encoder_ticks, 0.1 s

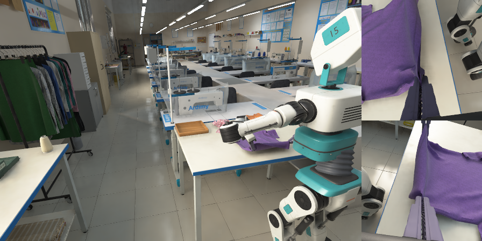R joints 88 68 -132 134 -117 12 -15, 307 -91 65, 17 73 -66, 98 -14 10, 3. L joints 30 78 -52 130 -96 56 -57, 334 207 66, 11 -47 -87, -97 14 -19, 3. Torso joints 355. Base. Camera -598 1007 743, 88 -29 -37, -33 -94 -5
3055,2822,547,3569,719,2185,1873,3,2392,2935,1459,3524,958,2685,1399,3,355,0,0,2048

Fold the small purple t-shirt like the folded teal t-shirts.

3002,2829,582,3573,664,2193,1905,6,2370,2950,1446,3543,926,2658,1410,1,355,0,0,2048
